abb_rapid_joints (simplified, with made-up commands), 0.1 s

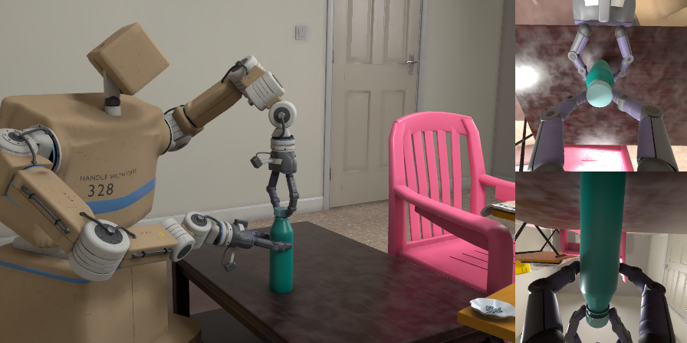R joints 78 7 -93 94 9 -34 -31, 503 168 508, 54 80 -26, -83 56 0, 52, tips 0 -37 146, 0 32 146. L joints 149 11 -122 84 -70 38 129, 509 176 593, 0 0 -100, -87 50 -1, 31, tips 0 22 146, 0 -26 146. Torso joints 50. Camera 1069 -1024 919, -46 87 -17, 89 46 0
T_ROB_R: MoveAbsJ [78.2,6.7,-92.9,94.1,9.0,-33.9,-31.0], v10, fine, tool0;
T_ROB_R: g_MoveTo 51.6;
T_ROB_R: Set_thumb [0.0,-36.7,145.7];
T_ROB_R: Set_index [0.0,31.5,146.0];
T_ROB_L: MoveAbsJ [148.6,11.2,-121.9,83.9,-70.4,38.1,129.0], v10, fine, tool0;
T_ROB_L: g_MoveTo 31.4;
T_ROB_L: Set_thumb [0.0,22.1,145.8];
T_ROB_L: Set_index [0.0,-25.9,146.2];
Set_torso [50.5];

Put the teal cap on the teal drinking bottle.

T_ROB_R: g_MoveTo 37.1;
T_ROB_R: Set_thumb [0.0,-8.5,138.0];
T_ROB_R: Set_index [0.0,-7.4,130.1];
T_ROB_L: MoveAbsJ [150.2,10.0,-125.8,84.2,-65.8,40.1,103.3], v200, fine, tool0;
T_ROB_L: g_MoveTo 16.3;
T_ROB_L: Set_thumb [0.0,2.2,137.8];
T_ROB_L: Set_index [0.0,3.6,134.7];
